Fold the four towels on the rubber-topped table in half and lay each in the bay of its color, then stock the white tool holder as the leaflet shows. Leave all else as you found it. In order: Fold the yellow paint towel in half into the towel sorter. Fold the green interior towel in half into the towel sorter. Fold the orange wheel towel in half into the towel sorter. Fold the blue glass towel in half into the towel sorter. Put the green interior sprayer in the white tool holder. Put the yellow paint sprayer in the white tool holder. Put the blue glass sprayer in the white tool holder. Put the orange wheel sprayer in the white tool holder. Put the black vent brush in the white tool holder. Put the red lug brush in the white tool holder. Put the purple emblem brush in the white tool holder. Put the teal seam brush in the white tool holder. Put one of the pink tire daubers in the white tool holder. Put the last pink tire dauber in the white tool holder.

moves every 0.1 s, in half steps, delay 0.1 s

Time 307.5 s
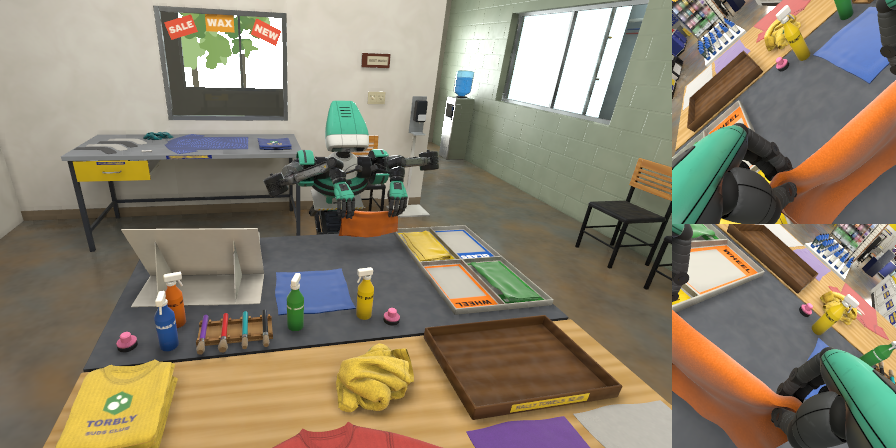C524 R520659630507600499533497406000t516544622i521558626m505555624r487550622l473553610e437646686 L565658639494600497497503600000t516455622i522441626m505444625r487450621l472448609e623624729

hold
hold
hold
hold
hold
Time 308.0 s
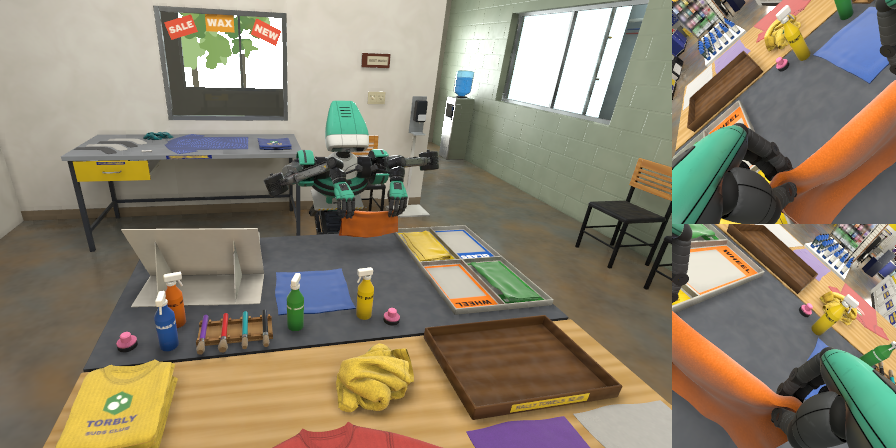C524 R520659630507600499533497406000t516544622i521558626m505555624r487550622l473553610e437646686 L565658639494600497497503600000t516455622i522441626m505444625r487450621l472448609e623624729

hold
hold
hold
hold
hold
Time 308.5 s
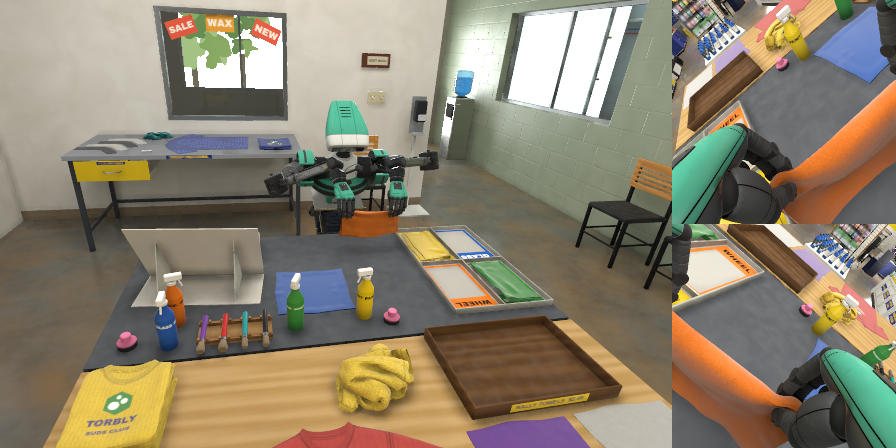C524 R520659630507600499533497406000t516544622i521558626m505555624r487550622l473553610e437646686 L565658639494600497497503600000t516455622i522441626m505444625r487450621l472448609e623624729

hold
B500501499
B499506498
B498513495
B497519492
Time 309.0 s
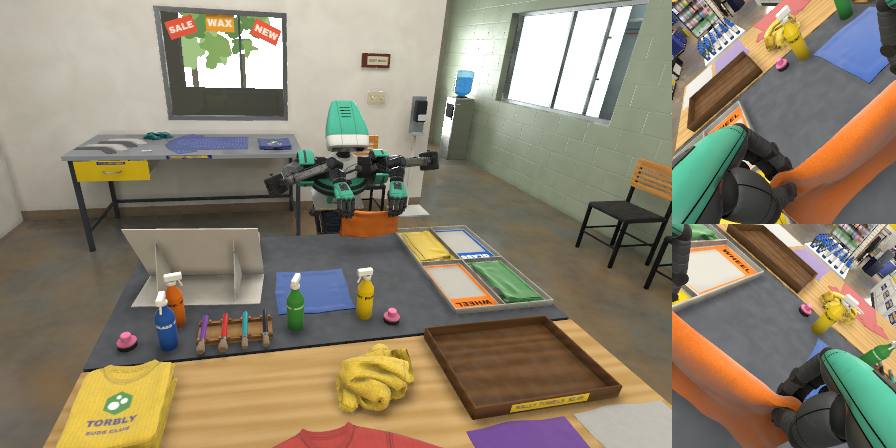C524 R520659630507600499533497406000t516544622i521558626m505555624r487550622l473553610e437646686 L565658639494600497497503600000t516455622i522441626m505444625r487450621l472448609e624624730

B496525489
B495530487
B495536484
L502500500 B494541482
B493546480
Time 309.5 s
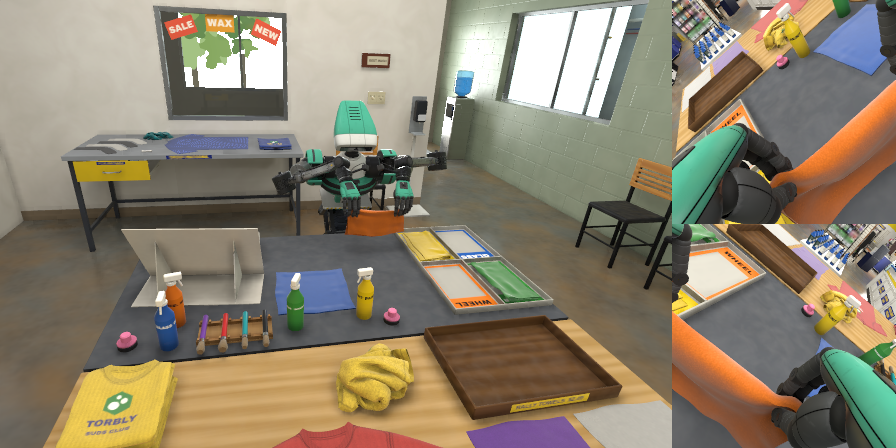C524 R527659635507600499529497404000t516544622i521558626m505555624r487550622l473553610e447646694 L573658641494600497501503600000t517455622i522441626m505444625r487450621l472448609e635624729

B493550479
B493554477
B492557475
B491560474
B491562474
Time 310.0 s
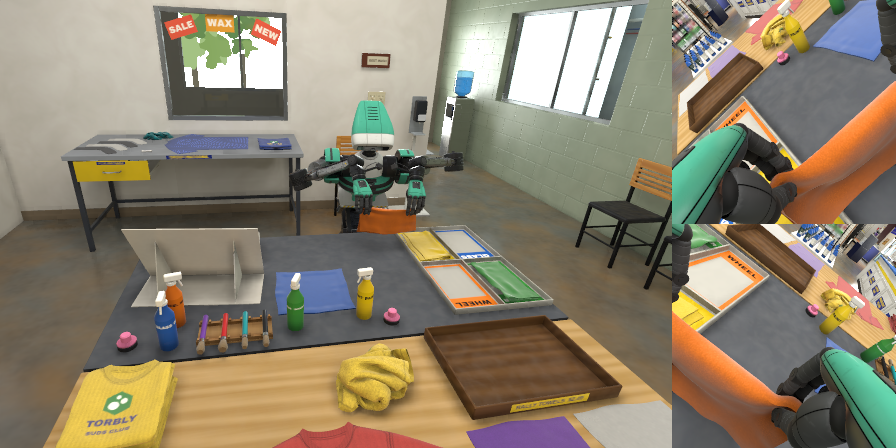C524 R541659642507600498521497402000t515544622i521557626m505555625r487550622l473553610e466646708 L587658645493600498510503599000t517455622i522441626m505444625r487450621l472448609e657624728

Rl500499500 B491563473
B491564472
B491564472
B492563473
B492562474
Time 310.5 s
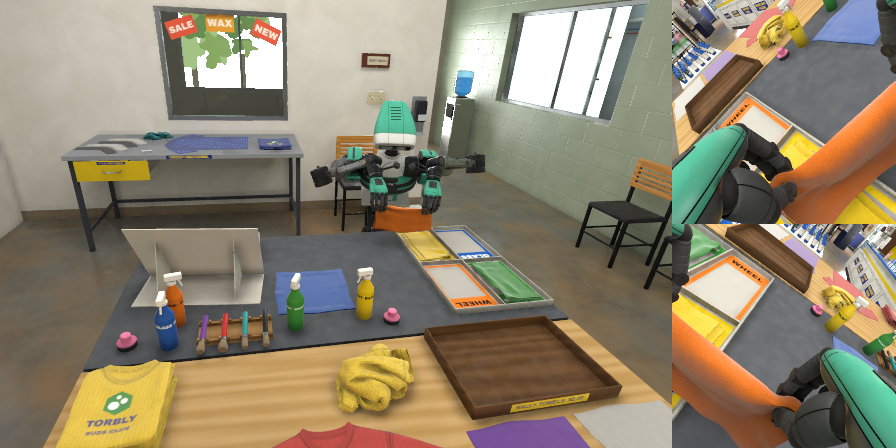C524 R559659650506600497511497401000t515544622i521557626m505555625r487550622l472552610e491646724 L606658648493600498520503598000t517455622i522441626m505444625r487450621l472448609e683624723

B492560474
B492558475
B492555476
B492551478
B493546480
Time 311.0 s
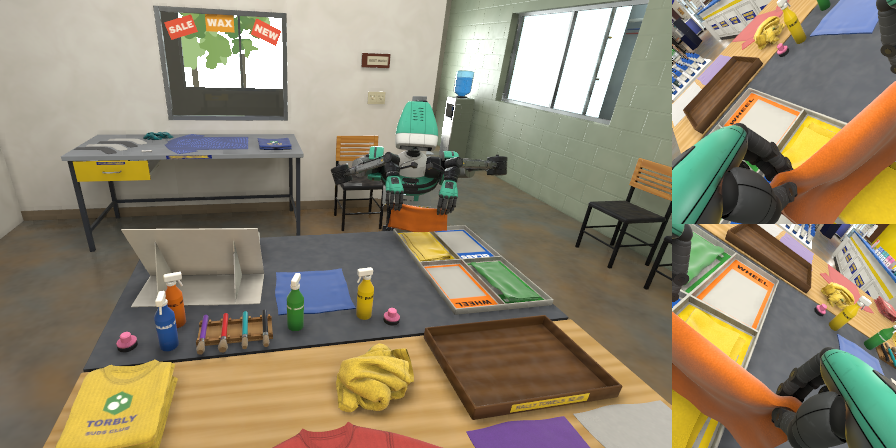C524 R577659656506600497501497400000t515544622i521557626m505556625r487550622l473552610e516646735 L623658649493600499529503596000t517455622i522441626m505444625r487450621l472448609e707624717

B494542482
B495537484
B495531486
B496526489
B497520492
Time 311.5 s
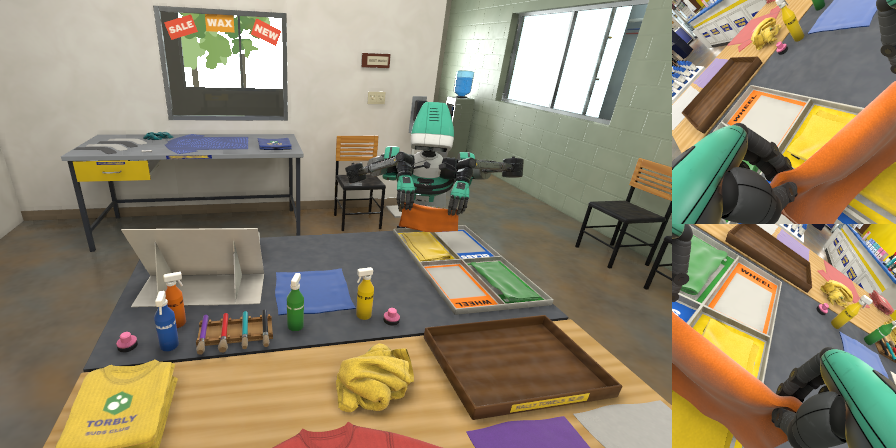C524 R589659659505600496495497400000t515544622i521557626m505556625r487550622l473552610e534646742 L635658649493600500535503593000t517455622i522440626m505445625r487450621l472448609e723624711

B498513494
B499507497
B499504498
B499506495
B499512490
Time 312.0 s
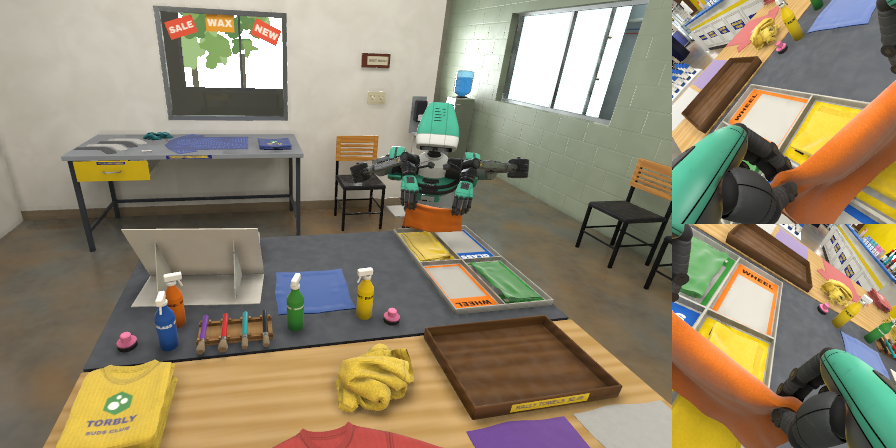C524 R593659659506600496493497400000t515544622i521557626m505556625r487550622l473552610e539646744 L638658649493600500537503593000t517455622i522440626m505445625r487450621l472448609e727624709

B499519484
B499525479
B499531474
B498537469
B498542464
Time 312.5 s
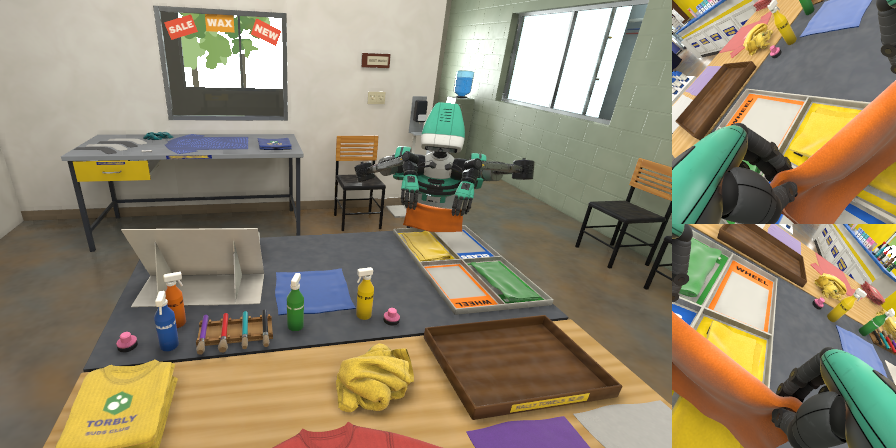C524 R594659661505600496486497401000t515544622i521557626m505556625r487550622l473552610e547646749 L639658648493600500543503590000t517455622i522440626m505445625r487450621l472448609e732624702

B498547459
B498552456
B498556453
B498560450
B498563447
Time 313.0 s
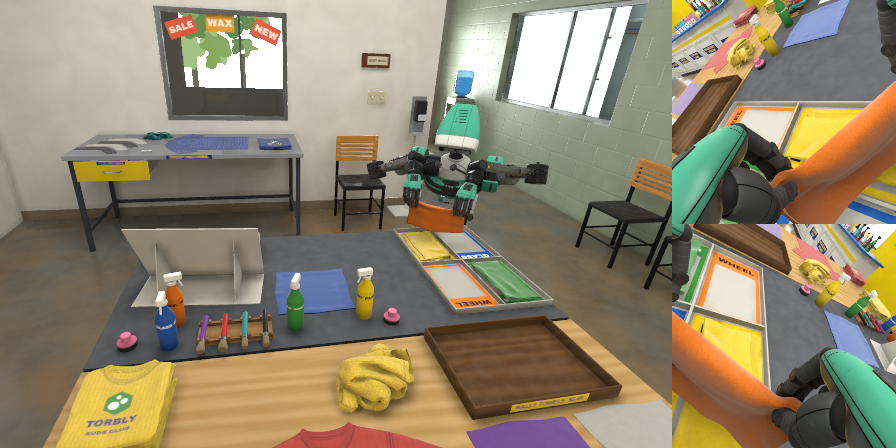C524 R598659666505600495471497404000t515544622i521557626m505556625r487550622l473552610e565646760 L640658646493600501557503582000t518455622i522440626m505445625r487450621l472448609e740624684

B499564445
B499566444
B498567444
B498567443
B498566444
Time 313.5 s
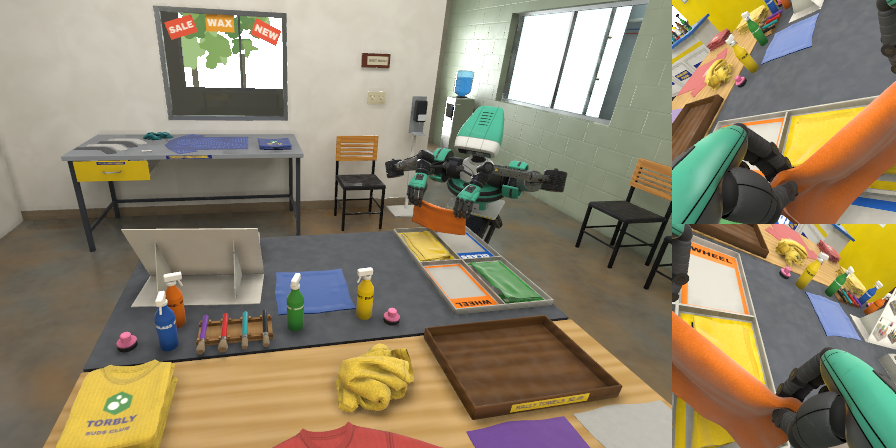C524 R604659670504600494452497412000t514544622i521557626m505556625r487550622l473552610e591646769 L641658642494600503573503569000t518455622i522440626m505445625r487450621l472448609e747624659

Ll500501500 B498565445
B498563447
B498561448
Li498528487 B498558451
B498554454
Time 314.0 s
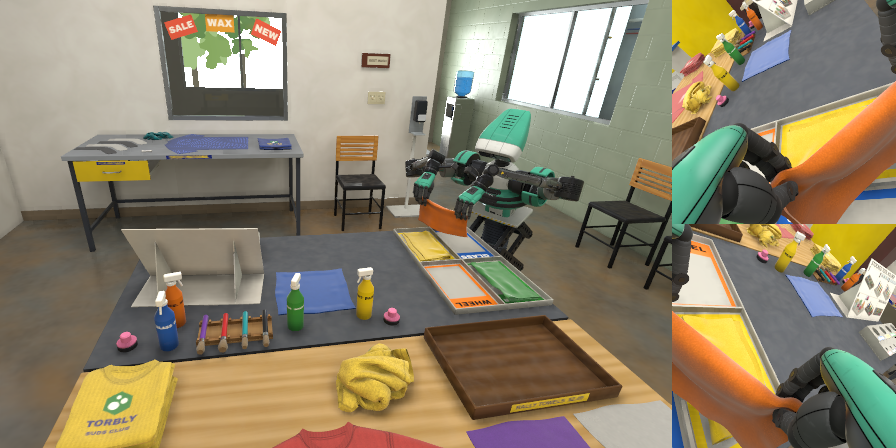C524 R611659674502600494435497424000t514544622i521557626m505556625r487550622l473552610e618646773 L641658638494600504585503553000t518455622i522440626m505446625r487450621l472449609e749624633

B498549458
B499545462
B499540467
B498534471
Lr500501500 B498528476
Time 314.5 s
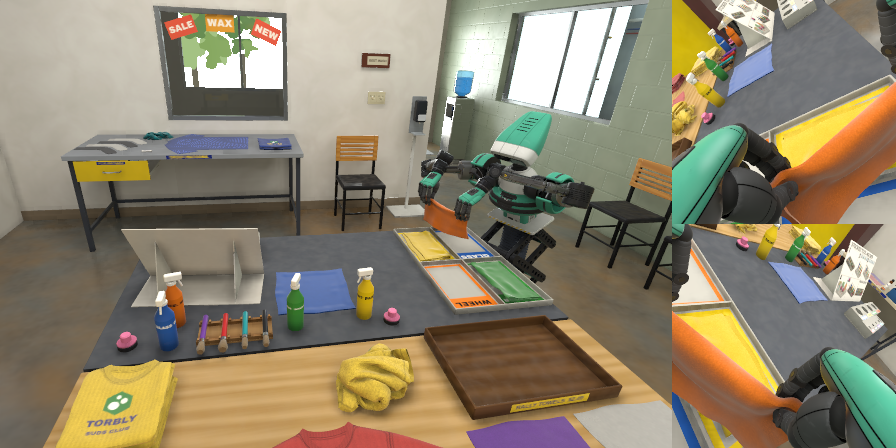C524 R616659675501600493424497435000t514544622i521557626m505557625r487550622l473552610e639646772 L641658635495600505592503539000t519455622i521440626m505446625r487450621l472449609e746624614

B499522481
B499515487
B499509493
B500505497
B500506498
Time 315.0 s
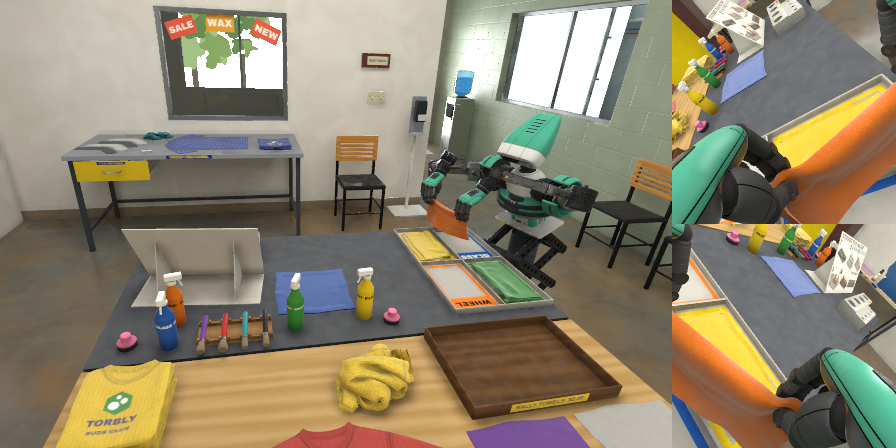C524 R619659675501600493420497440000t514544622i521557626m505557625r487550622l473552610e647646771 L641658634495600505594503533000t519455622i521440626m505446625r487451621l472449609e744624606

B501512497
B501520495
B501528492
B502535490
B503542488
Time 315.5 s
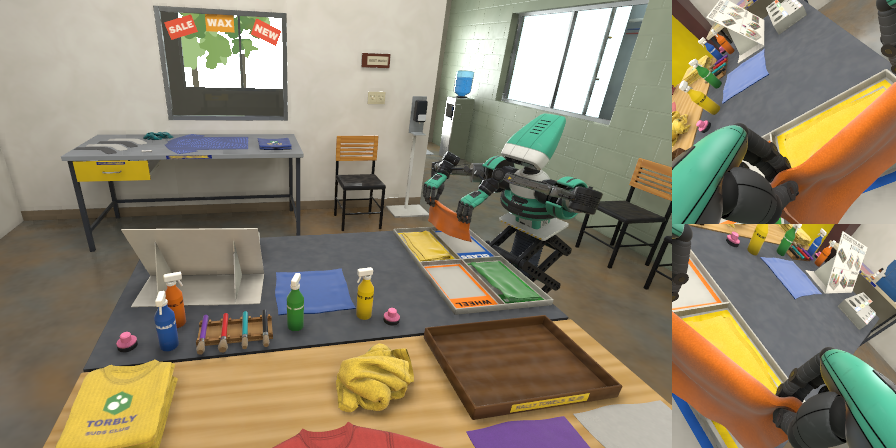C524 R621659670501600493419497441000t514544622i521557626m505557625r487550622l473552610e652646765 L642658629495600505595503531000t519455622i521440626m505446625r487451621l472449609e746624599

B503548487
B503553485
B504558484
B504563482
B504566481
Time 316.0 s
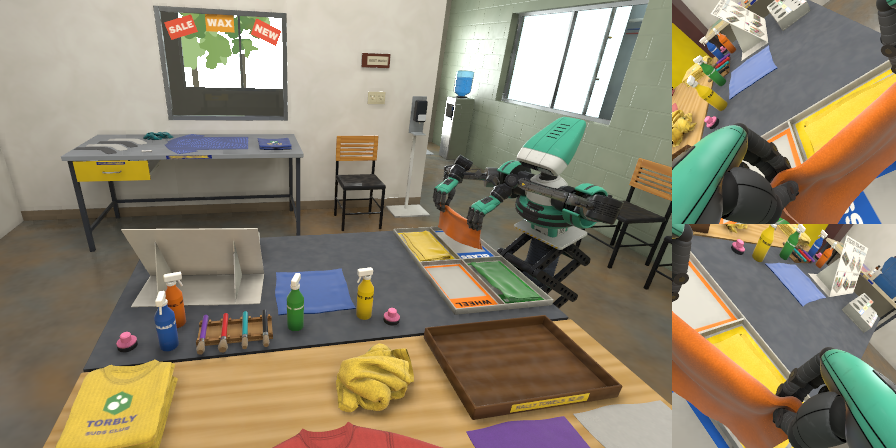C524 R629659653500600493416497446000t514544622i521557626m505557625r487550622l473552610e664646747 L648658611496600505596503526000t519455622i521440626m505446625r487451621l472449609e750624575

B504568481
B505570480
B505571480
B504571480
B504570480
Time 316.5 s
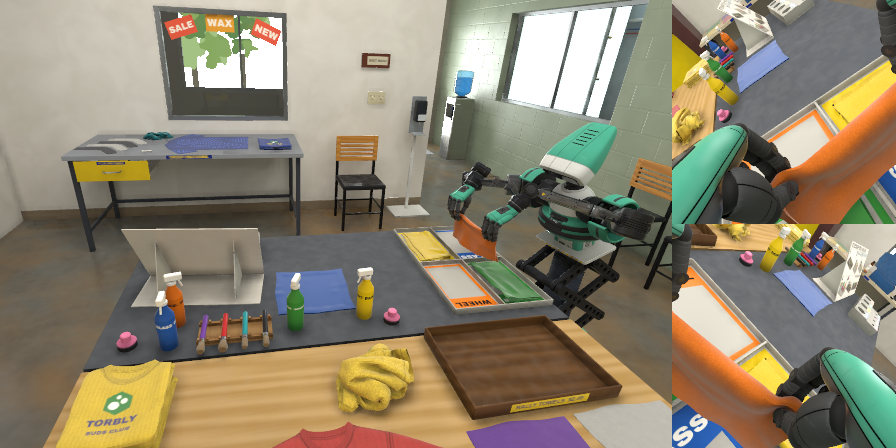C524 R639659629500600493412497452000t514544622i521556626m505557625r487550622l473552610e680646720 L654658585496600506598503519000t519455622i521440626m505446625r487451621l472449609e753624543

B505569481
B504566482
B504562482
B504558483
B503553485
